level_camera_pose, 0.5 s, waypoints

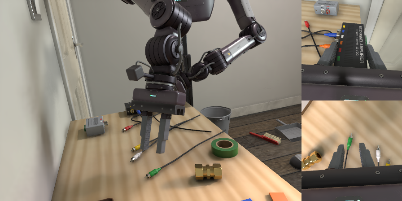R -24 256 452, -22 91 -35, -84 0 54, 30. L -28 281 841, -91 36 -22, -23 2 97, 60. Camera 317, -4 32 95, 99 11 0
R494564363478591465416500554030 L493570460409536478477502597060

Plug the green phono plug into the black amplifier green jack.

R494564359483591463409500542030 L494575460411540477475500597049
